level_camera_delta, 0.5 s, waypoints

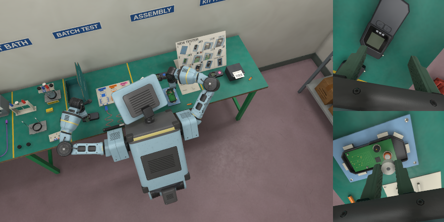R 16 1661 1053, 0 100 0, -22 0 97, 22. L -627 1647 805, -1 100 1, 50 1 -86, 70. Base. Camera 1733, -1 89 46, 100 1 0

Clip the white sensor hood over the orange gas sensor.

R496510498500494500495 L380500510498534501500
